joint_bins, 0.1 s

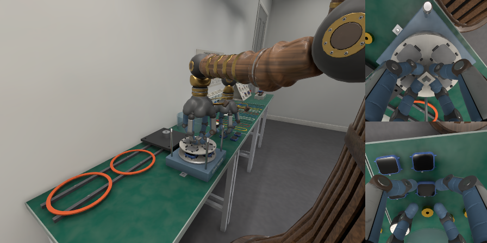R joints -69 -26 49 92 20 -75 -22, 428 -303 845, 0 0 -100, 77 64 1, 54, tips 0 -37 179, 37 0 179, 0 36 179, -37 0 179. L joints -15 -4 -17 94 -1 -90 33, 434 3 909, 0 0 -100, -100 -1 0, 21, tips 0 21 178, 21 1 178, 0 -20 177, -20 1 178. Torso joints 706. Camera 155 545 1205, 51 -79 -34, -84 -55 1

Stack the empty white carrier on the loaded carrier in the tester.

125 129 129 124 127 131 128 70 128 128 128 128 128 128 128 128 128 128 128 128 128 128 128 128 128 128 128 31 128 128 128 129 128 128 128 127 128 126 128 128 128
